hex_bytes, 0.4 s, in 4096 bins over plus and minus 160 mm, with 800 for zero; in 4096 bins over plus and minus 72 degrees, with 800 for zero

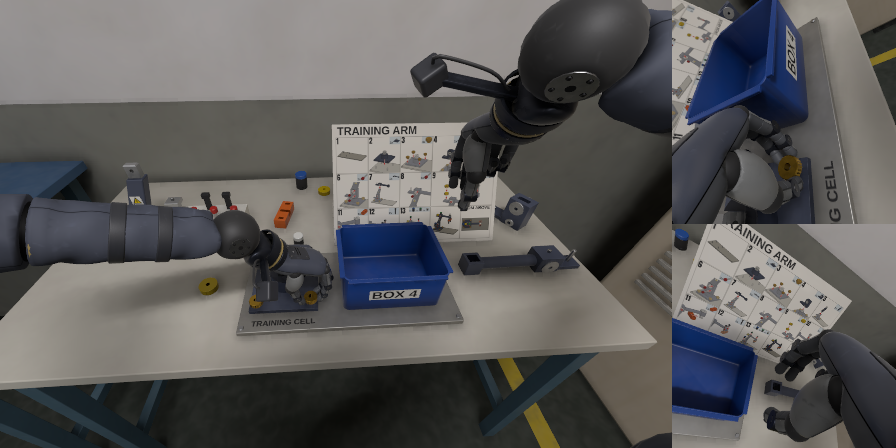R 186 230 349, 0 100 0, 21 0 98, 38, tips 15 20 124, 23 73 125, 6 73 125, -10 40 66, -21 39 59. L -50 478 344, 0 100 1, -91 0 -42, 20, tips 16 -27 124, 25 -62 125, 6 -62 125, -10 -43 56, -22 -42 51. Base. Head -13 40. Camera 522, 0 64 76, 100 0 0

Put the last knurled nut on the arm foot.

8008008008008008009978008008008008008008008008008008008008008008007FE8057FF805800813B758038C482481676781E8007AE80A800800800800800800800800800800800
